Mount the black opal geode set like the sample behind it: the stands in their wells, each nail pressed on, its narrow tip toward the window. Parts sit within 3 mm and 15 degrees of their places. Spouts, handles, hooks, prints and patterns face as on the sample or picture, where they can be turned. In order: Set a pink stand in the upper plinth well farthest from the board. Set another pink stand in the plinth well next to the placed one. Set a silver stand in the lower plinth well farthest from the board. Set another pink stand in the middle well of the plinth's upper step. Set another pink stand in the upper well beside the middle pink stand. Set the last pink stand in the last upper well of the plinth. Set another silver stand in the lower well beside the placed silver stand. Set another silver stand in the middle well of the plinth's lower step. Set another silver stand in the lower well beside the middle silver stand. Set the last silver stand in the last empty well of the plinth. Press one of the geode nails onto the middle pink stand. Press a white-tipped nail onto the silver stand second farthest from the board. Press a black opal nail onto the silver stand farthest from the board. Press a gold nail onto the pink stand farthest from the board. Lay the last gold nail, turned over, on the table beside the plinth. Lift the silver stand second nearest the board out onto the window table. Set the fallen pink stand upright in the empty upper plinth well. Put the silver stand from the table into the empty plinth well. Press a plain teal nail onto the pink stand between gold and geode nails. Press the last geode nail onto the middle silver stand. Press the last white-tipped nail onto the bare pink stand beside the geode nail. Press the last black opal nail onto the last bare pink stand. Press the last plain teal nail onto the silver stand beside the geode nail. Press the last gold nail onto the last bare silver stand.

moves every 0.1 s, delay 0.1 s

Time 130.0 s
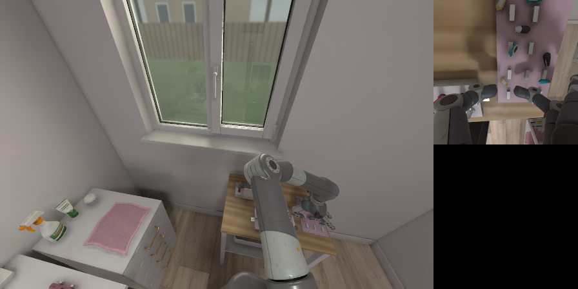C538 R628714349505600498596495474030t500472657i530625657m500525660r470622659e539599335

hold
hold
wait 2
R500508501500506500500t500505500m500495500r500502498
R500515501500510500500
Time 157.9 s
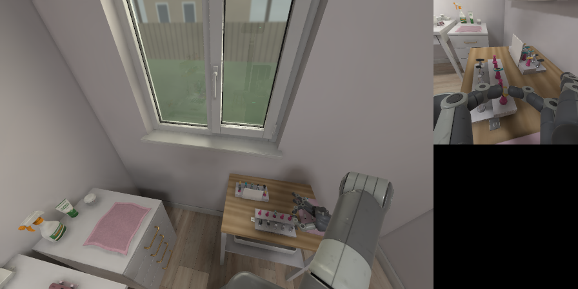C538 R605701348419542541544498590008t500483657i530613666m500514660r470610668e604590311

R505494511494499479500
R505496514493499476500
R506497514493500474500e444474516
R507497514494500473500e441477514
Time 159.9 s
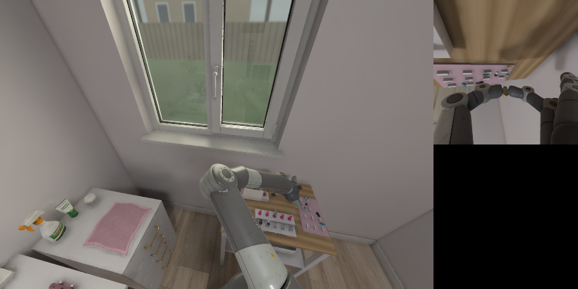C538 R622705376567571523494475597008t500483657i530613666m500514660r470611668e498609324

R501546500e502535506
R500531499
R499515500
R499505500
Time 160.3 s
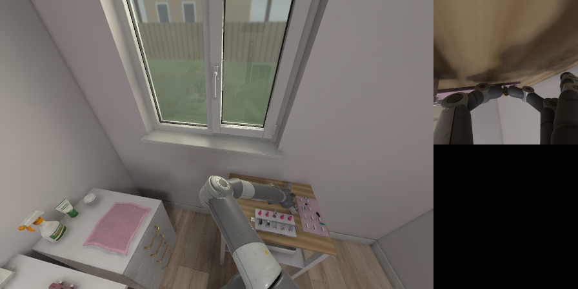C538 R622720377570567523491476597008t500483657i530613666m500514660r470611668e498620326

hold
hold
hold
Rm500499500
Rt500501500
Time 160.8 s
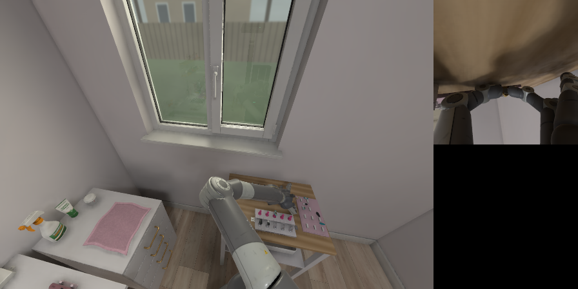C538 R622721377570568523491476597008t500483657i530613666m500514660r470611668e498620326

Rt500499500m500501500
Rt500497500m500502500
Rt500495500m500504500
Rt500493501i500501499m500506500r500502499
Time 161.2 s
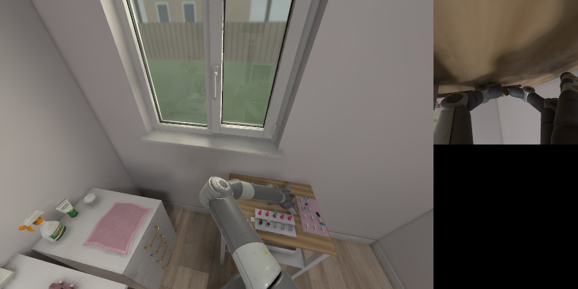C538 R622721377570568523491476597012t500481657i530613666m500516660r470611668e498620326

Rt500492501i500506495m500506500r500508495
Rt500493501i500509493r500510492
Rt500494501i500509493r500509492
Rt500495501i500506495r500507494
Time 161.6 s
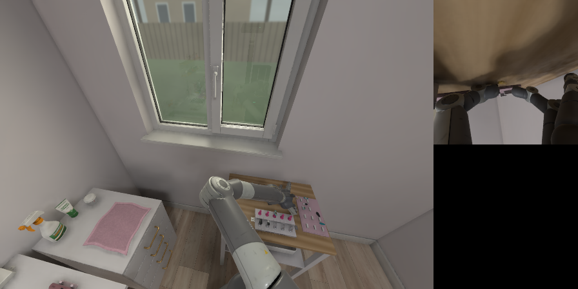C538 R622720377570568523491476597024t500475657i530622659m500522660r470620660e498620326

Ri500503497r500505496
hold
R500502500501500500500i500503497r500501499
hold
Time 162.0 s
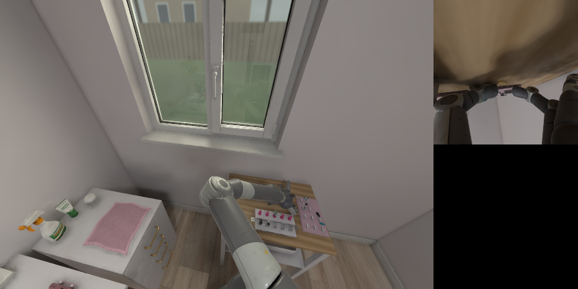C538 R622720377570568523491476597025t500474657i530621660m500522660r470624657e499620326

R500499500t500498502
R500491500500500502500
R500484501500500505500t500499501i500504496
R500484501498499513500t500502500
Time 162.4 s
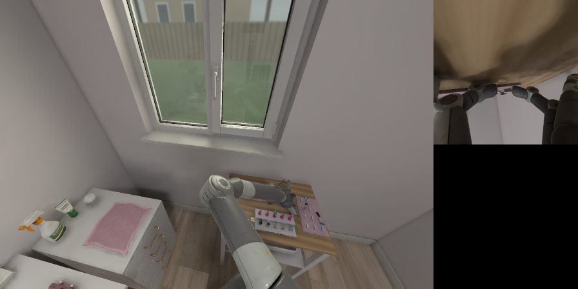C538 R622717377568570523492476597026t500472659i530622659m500522660r470624657e500615326

R500488500496499520500t500503499
R501493500494498525500t500503499
R500497499492497527500i500503497
R500498499490496527500
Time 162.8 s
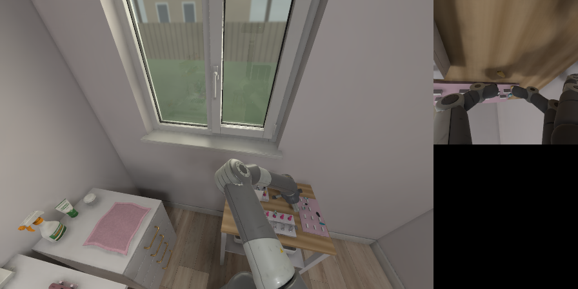C538 R621714376535592516496484599024t500475658i530622660m500522660r470624657e519597330

R500498500489495527500
R501499500489495525500i500503497
R502499499491496520500
R501500499494497513500e530505504
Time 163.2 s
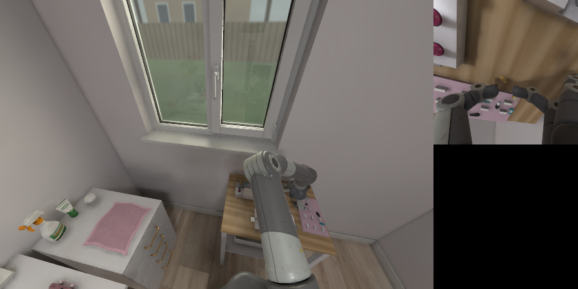C538 R620714376504600503492497600024t500475658i530621661m500522660r470624657e541593333

R500500500497498507500
Ri500503497
hold
R500500499
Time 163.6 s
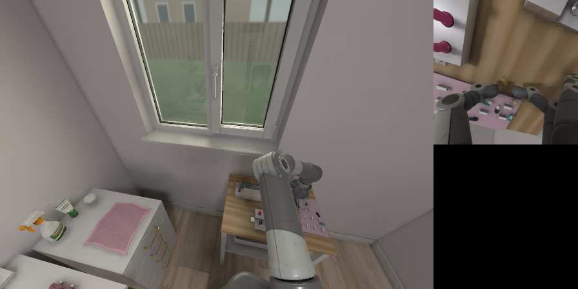C538 R620715376500600502491498600023t500475658i530620661m500522660r470624657e546595334

Ri500503497
hold
Ri500503497
Ri500503497
Ri500503497
Ri500503497
Ri500504496
